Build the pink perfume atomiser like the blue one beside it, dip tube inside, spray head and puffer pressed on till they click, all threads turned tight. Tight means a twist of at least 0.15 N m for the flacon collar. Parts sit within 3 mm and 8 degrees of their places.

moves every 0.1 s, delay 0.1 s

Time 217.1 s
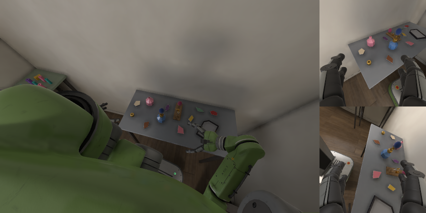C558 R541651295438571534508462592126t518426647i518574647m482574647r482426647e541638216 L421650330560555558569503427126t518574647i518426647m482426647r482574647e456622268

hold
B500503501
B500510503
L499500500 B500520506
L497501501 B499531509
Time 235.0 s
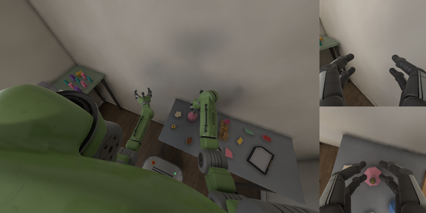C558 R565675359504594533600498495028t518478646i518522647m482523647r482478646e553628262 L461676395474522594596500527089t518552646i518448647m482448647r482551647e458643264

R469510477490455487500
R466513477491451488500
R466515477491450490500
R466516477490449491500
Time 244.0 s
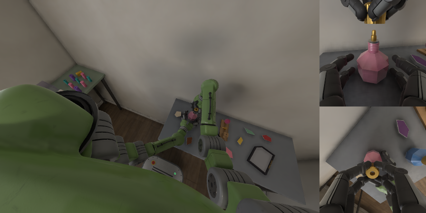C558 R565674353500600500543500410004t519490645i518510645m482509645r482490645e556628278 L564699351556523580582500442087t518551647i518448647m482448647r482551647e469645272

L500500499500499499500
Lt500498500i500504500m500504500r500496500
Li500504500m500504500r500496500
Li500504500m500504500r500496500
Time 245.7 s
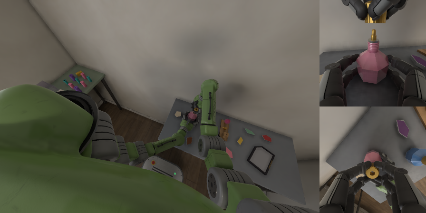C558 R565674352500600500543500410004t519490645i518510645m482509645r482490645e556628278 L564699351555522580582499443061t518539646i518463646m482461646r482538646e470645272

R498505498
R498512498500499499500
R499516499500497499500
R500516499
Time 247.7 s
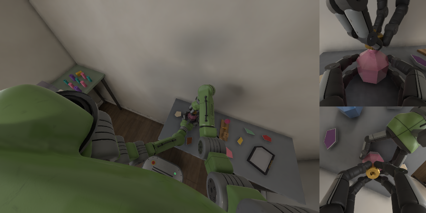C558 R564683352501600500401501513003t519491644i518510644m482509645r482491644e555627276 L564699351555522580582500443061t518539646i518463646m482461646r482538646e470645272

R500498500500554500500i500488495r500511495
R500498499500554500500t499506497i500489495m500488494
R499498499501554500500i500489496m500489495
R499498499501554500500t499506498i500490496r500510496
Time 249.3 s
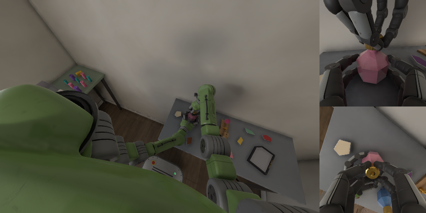C558 R564683352500600500600500491003t519490645i518510644m482509645r482491645e555619276 L564699351556523580582499443061t519539646i518463646m482461646r482538646e470645272

R499499499500553500500 L499499499501500500500
R499499499500546500500
R500498500500535500500e500498501
R500498500500520499500
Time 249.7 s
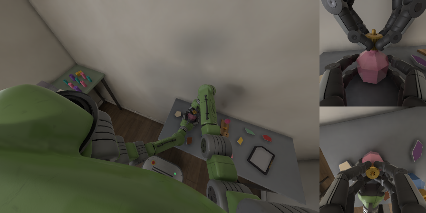C558 R564683352500600500580500440003t519490645i518510644m482509645r482491645e555617276 L564699352556522580582500443061t519539646i518463646m482461646r482538646e470645272

hold
R500498499500501500500
hold
hold
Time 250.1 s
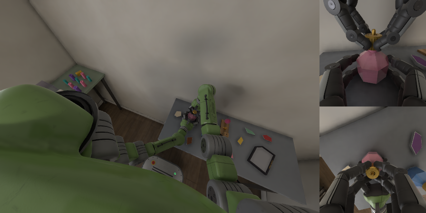C558 R564683352500600500576500434003t519490645i518510644m482509645r482491645e555617275 L564699351556522580582500443061t519539646i518463646m482461646r482538646e470645272

R499499499500498500500
R499499499500496500500t499503499i500495498m500494497r500506498
Rt499496501i500503501m500504500r500497501
Rt499491502i500509502m500510502r500491502
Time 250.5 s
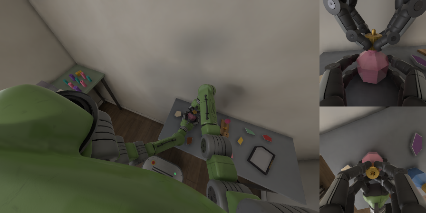C558 R564683352500600500578500437005t519490645i518511645m482510645r482490645e555617276 L564699352555522580582500443061t519539646i518463646m482461646r482538646e470645272

R500499499500499500500t499490502i500509502m500511502r500490502
R500499499500497500500t500491501i500509501m500510501r500490501
R500499499500486500500t500497500i500504500m500505500
R500500499500473500500i500501500m500501500r500498500
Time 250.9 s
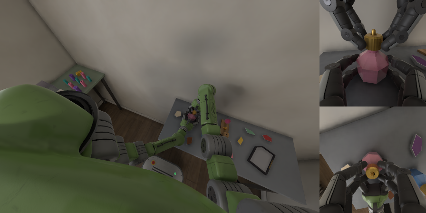C558 R564683352500600500583500444025t518479647i518520646m482521647r482479647e555617275 L564699351556522580582500443061t519539646i518463646m482461646r482538646e470645272

R500499499500458500500t500501500m500499500r500501500
R499499499500448500500t500501500
R499499499500444500500
R499499499500443500500
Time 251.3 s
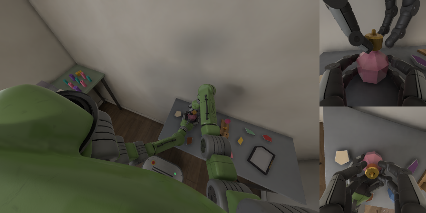C558 R564683352500600500598500519023t518480646i518520646m482520647r482480647e555619276 L564699351556522580582500443061t519539646i518463646m482461646r482538646e470645272

R500500499500443500500
R500500499500443500500
R500499499500443500500e500508501 Le501499500
R499499499500443500500
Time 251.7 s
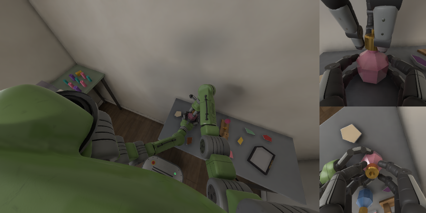C558 R565683352501600500561500579023t518480646i518520646m482520647r482480647e555621275 L564699351556522580582500443061t519539646i518463646m482461646r482538646e470645272

R499499499500443500500
R500499499500443500500
R500499499500443500500
R500500499499443500500
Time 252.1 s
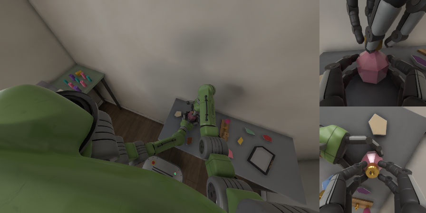C558 R565683352500600500484500599023t518480646i518520646m482520647r482480647e555624275 L564699351556522580582500443061t519539646i518463646m482461646r482538646e470645272

R499499499500443500500
R499499499500443500500
R499500498500443500500
R500499499500443500500
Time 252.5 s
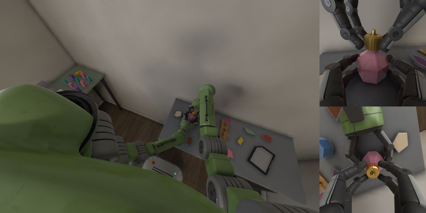C558 R564683352500600500417500556023t518480646i518520646m482520647r482480647e555625275 L564699351556522580582500443061t519539646i518463646m482461646r482538646e470645272

R500499499500443500500
R500499499500443500500
R500499499500443500500
R500499499500443500500
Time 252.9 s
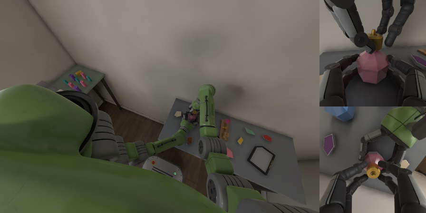C558 R565683352500600500405500468023t518480646i518520646m482520647r482480647e555626276 L564699351556522580582500443061t519539646i518463646m482461646r482538646e470645272

R499499499500443500500
R499500499500443500500
R499499499500443500500
R500499499500443499500
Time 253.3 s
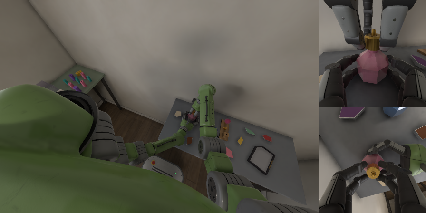C558 R564683352500600500459500409023t518480646i518520646m482520647r482480647e555627276 L564699351556522580582500443061t519539646i518463646m482461646r482538646e470645272

R500499499500443500500
R500499499500444500500
R499499499500452500500
R499499499501462500500
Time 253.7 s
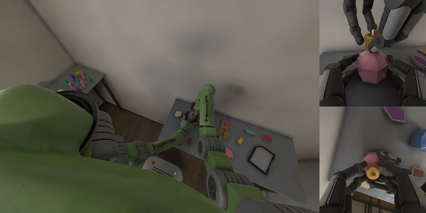C558 R564683352500600500525500403023t518480646i518520646m482520647r482480647e555628276 L564699351556522580582500443061t519539646i518463646m482461646r482538646e470645272

R499499499500478500500
hold
R500499499
hold
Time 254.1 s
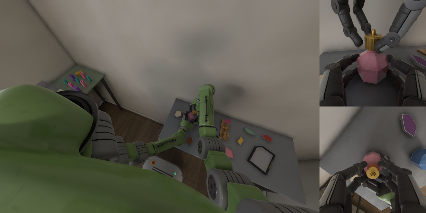C558 R564683352500600499543499410023t518480646i518520646m482520647r482480647e555629276 L564699351556522580582500443061t519539646i518463646m482461646r482538646e470645272

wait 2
R499498499500498500500t500505500i500496500m500495500r500505500
R499498499500497500500
R499498499t500505500i500495500m500495500r500505500
Rt500503500i500495500m500496500r500504500
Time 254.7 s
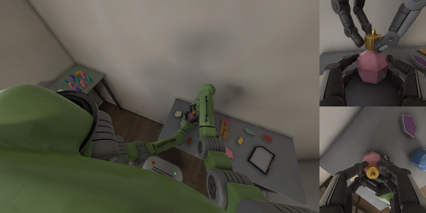C558 R564683352500600499545499411016t518485646i518517646m482516647r482484647e555629276 L564699351556522580582500443061t519539646i518463646m482461646r482538646e470645272

Rt500502499i500496499m500495499r500504499
R499499499501502500500t500508496i500488495m500486494r500513494
R499499499501513500500t500510495i500486493m500484492r500516492
R500499499500526500500t500507497i500490496m500488495r500512495
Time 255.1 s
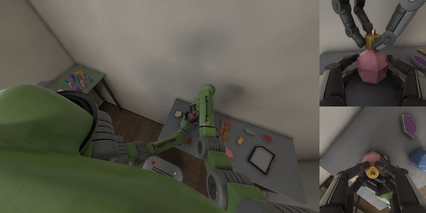C558 R564683352500600500543500410006t518488645i518511645m482511646r482489645e555629276 L564699351556522580582500443061t519539646i518463646m482461646r482538646e470645272

R500498500500539500500t500508497i500488495m500486494r500513494
R500498500500549500500t500511496i500484493m500482492r500517492e500500502 Le501499500
R499498500500553500500t500512495i500483492m500481491r500519491
R499498499500554500500t499512494i500482491m500480490r500520490
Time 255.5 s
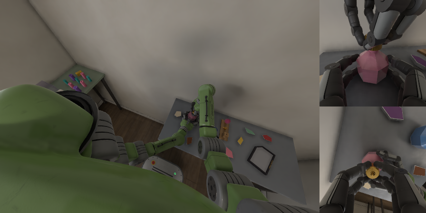C558 R564683352500600500476500403002t519491644i518509644m482510645r482490645e555628276 L564698352556522580582500443061t519539646i518463646m482461646r482538646e470645272

R499499499500554500500t499511494
R500498499501554499500t499509495i500484492m500482491r500518491
R500498499500554499500t499508496i500486493m500485492r500516492
R500498499500554500500t499507497i500487494m500486493r500515493
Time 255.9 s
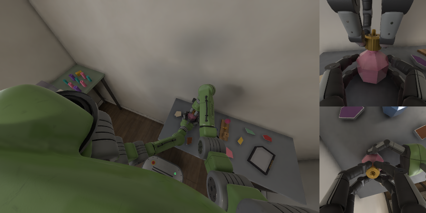C558 R564683352500600500420500440002t519492644i518509644m482509645r482490645e555627276 L564698351556522580582500443061t519539646i518463646m482461646r482538646e470645272

R500499500500554500500i500488494r500514494
R499499500500554500500
R499498499501554500500t499507497m500487494r500513494e500499501 Le501499500
R500498499501554500500t499506497i500489495m500488494
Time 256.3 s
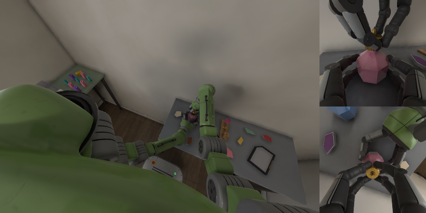C558 R564683352500600499401500513002t519491645i518509644m482510645r482490645e555626276 L564698351556522580582500443061t519539646i518463646m482461646r482538646e470645272

R500498499500554500500i500490495r500512494
R500498499500554500500m500489495r500512495
R500499499500554500500
R499499499500554500500m500488494r500513494
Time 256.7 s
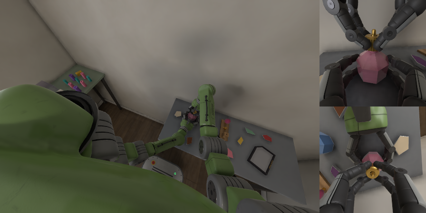C558 R564683352500600500438500579002t519491645i518509644m482510645r482490645e555624275 L564698351556522580582500443061t518539646i518463646m482461646r482538646e470645272

R499498499500554500500e500498501 Le501499500
R500498499500554499500
R500498499500554499500
R500499499501554500500t499507497i500489495m500487494r500514494
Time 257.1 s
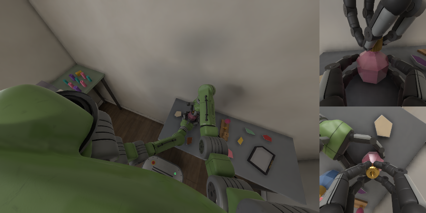C558 R564683352500600499521501598002t519491645i518509644m482510645r482490645e555623276 L564699351556522580582500443061t518539646i518463646m482461646r482538646e470644272

R499498499501554500500
R499498499500554500500
R499498500500554500500
R500499499500554500500e500497501 L500499499e501499501
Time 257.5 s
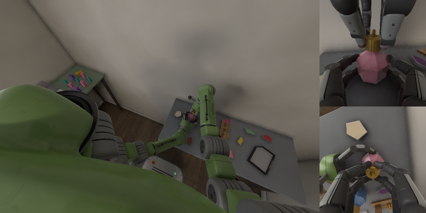C558 R564683352500600500578500563002t519491645i518509644m482510645r482490645e555620276 L564699351556522580582500443061t519539646i518463646m482461646r482538646e470644272

R500498499500554499500 Le502499500
R500498499500554499500
R499498499501554500500
R499499499501553500500
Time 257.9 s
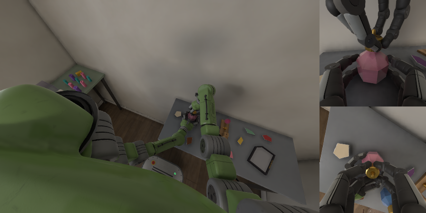C558 R564683352500600499600500491002t519491645i518509644m482510645r482490645e555619275 L564699351556522580582500443061t519539646i518463646m482461646r482538646e470644272

R499498499500546500500
R499498499500535500500
R499498500500520500500t500506497i500490495m500488494r500512494
Rt500502499i500495498m500493497r500507497e500502502 Le501499501
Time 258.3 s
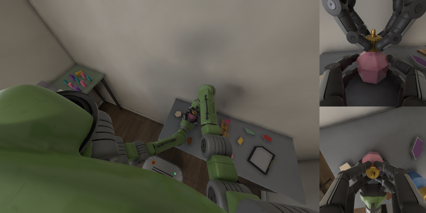C558 R564684352500600500576500435002t519491645i518509644m482510645r482490645e555617275 L564699351556522580582499443061t519539646i518463646m482461646r482538646e470644272

hold
Rt499504498i500492497m500490496r500510496
R500498499t499505498i500490496m500489495r500511495
R500498499500498499500t499502499i500495498m500493497r500506497
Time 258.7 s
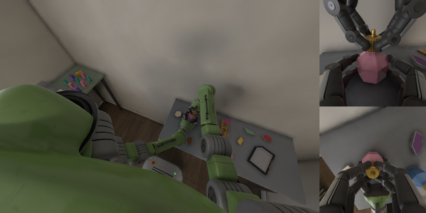C558 R564684352500600500576500435003t519491645i518510645m482510645r482490645e555618275 L564699351556522580582499443061t519539646i518463646m482461646r482538646e470644272

R500498499500496499500t499495501i500503500m500502500r500498500
Rt499490502i500509502m500508502r500492502
Rt500490502i500509502m500509502r500491502
Rt500492502i500509502m500509502r500491502
